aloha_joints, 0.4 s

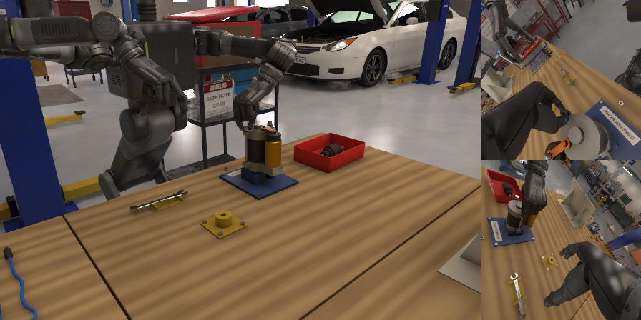R joints 129 73 -117 126 -91 57 -156, 403 -246 1082, 0 0 -100, 87 50 0, 92, tips 15 -7 124, 24 100 125, 6 100 125, -10 40 66, -22 39 59. L joints 85 25 -83 82 114 -70 -55, 457 2 995, -1 -2 -100, 30 95 -2, 1, tips 16 -36 124, 16 -59 125, 6 -45 63, -10 -42 56, -22 -42 51. Torso joints 323. Base. Camera 1147 -740 1312, -64 66 -39, 72 69 -2
[1.485, 0.431, -1.451, 1.429, 1.998, -1.224, -0.965, 0.01, 0.016, -0.036, 0.124, 0.016, -0.059, 0.125, 0.006, -0.045, 0.063, -0.010, -0.042, 0.056, -0.022, -0.042, 0.051, 2.244, 1.275, -2.037, 2.196, -1.583, 0.996, -2.715, 0.96, 0.015, -0.007, 0.124, 0.024, 0.100, 0.125, 0.006, 0.100, 0.125, -0.010, 0.040, 0.066, -0.022, 0.039, 0.059, 0.323, 0.000, 0.000, 0.000]

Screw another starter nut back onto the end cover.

[1.475, 0.232, -1.403, 1.113, 2.077, -1.627, -1.521, 0.00, 0.016, -0.036, 0.124, 0.016, -0.059, 0.125, 0.006, -0.044, 0.063, -0.010, -0.043, 0.056, -0.022, -0.042, 0.050, 2.246, 1.274, -2.036, 2.198, -1.584, 0.997, -2.711, 0.96, 0.015, -0.007, 0.124, 0.024, 0.100, 0.125, 0.006, 0.100, 0.125, -0.010, 0.040, 0.065, -0.021, 0.039, 0.060, 0.323, 0.000, 0.000, 0.000]
